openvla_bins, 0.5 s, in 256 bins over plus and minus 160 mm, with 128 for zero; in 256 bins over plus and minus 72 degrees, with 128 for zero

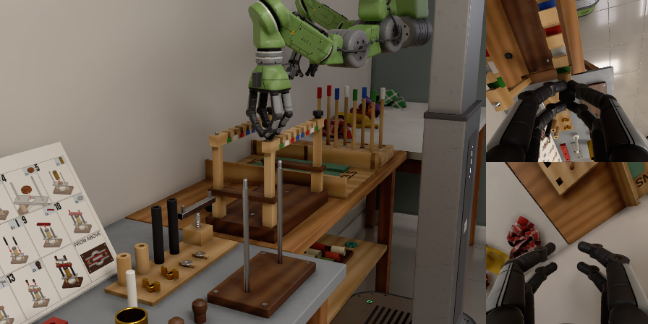R 238 -346 2252, -1 97 24, -90 10 -43, 33, tips 18 -25 147, 18 25 147, -18 24 146, -18 -25 147. L 60 -71 1314, 1 96 26, 73 17 -67, 0, tips 19 6 145, 18 -7 145, -18 -6 145, -18 7 145. Base. Camera 1301, -2 -96 -26

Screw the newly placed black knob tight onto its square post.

128 128 128 128 128 128 66 128 128 128 128 128 128 128 128 128 128 128 128 128 129 128 130 226 155 0 128 131 129 128 124 131 128 124 130 128 132 130 128 128 128
